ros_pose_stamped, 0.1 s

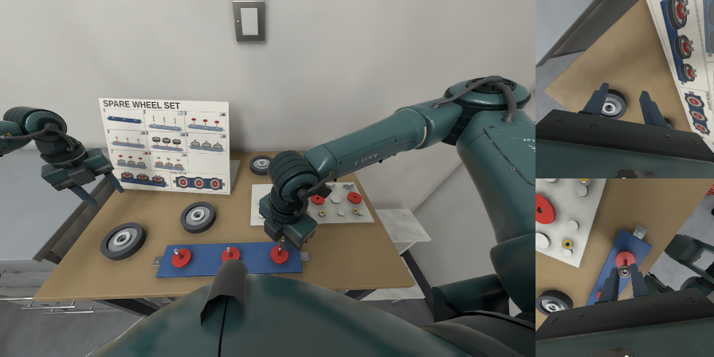R 294 -82 88, 0 1 -100, -84 -54 0, 21. L 501 372 105, 0 0 -100, 54 -84 0, 55. Base. Head -10 45. Camera 110 -14 483, 70 -12 -70, -17 -99 0
right_pose: {position: {x: 0.2942, y: -0.0816, z: 0.0878}, orientation: {x: -0.877, y: 0.480, z: 0.002, w: 0.002}}
right_gripper: {position: 0.0207}
left_pose: {position: {x: 0.5013, y: 0.3720, z: 0.1050}, orientation: {x: 0.960, y: 0.280, z: -0.003, w: 0.002}}
left_gripper: {position: 0.0552}
base: {forward: 0.0000, left: 0.0000, turn_left: 0.000}
head: {pan: -0.172, tilt: 0.781}

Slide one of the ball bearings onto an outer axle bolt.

right_pose: {position: {x: 0.2919, y: -0.0772, z: 0.0808}, orientation: {x: -0.877, y: 0.480, z: 0.003, w: 0.003}}
right_gripper: {position: 0.0003}
left_pose: {position: {x: 0.5013, y: 0.3721, z: 0.1049}, orientation: {x: 0.960, y: 0.280, z: -0.003, w: 0.002}}
base: {forward: -0.0002, left: 0.0000, turn_left: 0.000}
